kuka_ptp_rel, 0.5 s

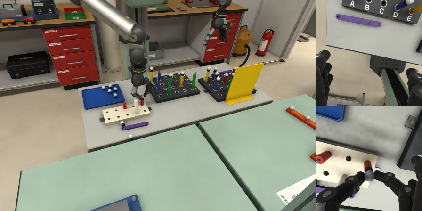R joints 85 40 -111 80 -63 4 30, 571 -271 929, -1 7 -100, -20 98 7, 11, tips 0 -15 143, 23 78 145, 0 14 145, -23 78 145. L joints 117 61 -130 125 -70 2 -120, 415 318 1051, 0 0 -100, 0 -100 0, 126, tips 0 76 145, 23 -74 147, 0 -74 147, -23 -74 147. Torso joints 876. Base. Camera 1276 -611 1540, -64 40 -65, 50 87 4

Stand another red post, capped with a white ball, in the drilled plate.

R: PTP_REL {A1 2.77, A2 1.52, A3 1.40, A4 2.96, A5 -3.27, A6 0.54, A7 1.15}
R: GRIP(0.0)
R: SET_middle({middle_x 0.0, middle_y 1.4, middle_z 1.4})
L: PTP_REL {A1 -0.03, A2 0.06, A3 -0.03, A4 0.12, A5 0.03, A6 -0.12, A7 0.05}
